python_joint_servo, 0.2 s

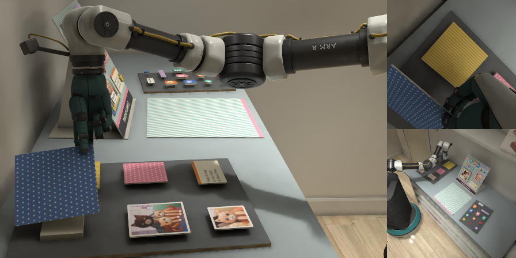R joints 36 70 66 74 -105 111, 423 -642 123, 50 59 -63, -41 -48 -78, 0, tips 16 40 124, 23 54 125, 6 52 125, -10 42 56, -22 42 51. Torso joints 273. Base. Camera 953 -19 506, -75 -54 -39, -59 80 4
arm.servo_j([0.620, 1.227, 1.149, 1.287, -1.837, 1.930])
arm.gripper.move(0.000)
arm.move_thumb(0.016, 0.040, 0.124)
arm.move_index(0.023, 0.054, 0.125)
arm.move_middle(0.006, 0.052, 0.125)
arm.move_ring(-0.010, 0.042, 0.056)
arm.move_little(-0.022, 0.042, 0.051)
torso.move(0.273)
base.move(0.000, 0.000, 0.000)

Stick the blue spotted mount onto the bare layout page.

arm.servo_j([0.610, 1.238, 1.151, 1.301, -1.831, 1.929])
arm.move_thumb(0.017, 0.056, 0.118)
arm.move_index(0.022, 0.046, 0.122)
arm.move_middle(0.006, 0.045, 0.122)
arm.move_ring(-0.011, 0.042, 0.056)
arm.move_little(-0.021, 0.042, 0.051)
base.move(-0.024, 0.000, -0.008)
